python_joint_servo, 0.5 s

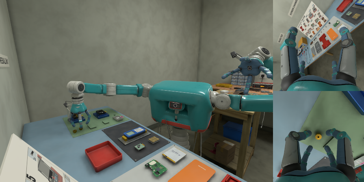R joints 96 52 -61 46 86 -104 -139, 636 -373 39, -1 -1 -100, -89 45 0, 54, tips 0 -33 123, 35 0 123, 0 34 123, -34 0 123. L joints 23 93 64 132 -78 90 -53, 334 353 309, 89 -23 -38, -29 -95 -9, 126, tips 0 73 123, 73 0 123, 0 -73 123, -73 0 123. Torso joints 217. Base. Camera 1026 318 370, -79 -58 -20, -59 81 -2
right.servo_j([1.683, 0.912, -1.067, 0.803, 1.494, -1.814, -2.421])
right.gripper.move(0.054)
right.move_thumb(0.000, -0.033, 0.123)
right.move_index(0.035, 0.000, 0.123)
right.move_middle(0.000, 0.034, 0.123)
right.move_ring(-0.034, 0.000, 0.123)
left.servo_j([0.396, 1.621, 1.120, 2.305, -1.361, 1.568, -0.933])
left.gripper.move(0.126)
left.move_thumb(0.000, 0.073, 0.123)
left.move_index(0.073, 0.000, 0.123)
left.move_middle(0.000, -0.073, 0.123)
left.move_ring(-0.073, 0.000, 0.123)
torso.move(0.217)
base.move(0.000, 0.000, 0.000)

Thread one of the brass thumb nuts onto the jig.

right.servo_j([1.672, 0.915, -1.066, 0.811, 1.493, -1.807, -2.420])
right.gripper.move(0.025)
right.move_thumb(0.000, -0.018, 0.121)
right.move_index(0.016, 0.000, 0.120)
right.move_middle(0.000, 0.016, 0.120)
right.move_ring(-0.016, 0.000, 0.120)
base.move(0.000, 0.000, -0.001)
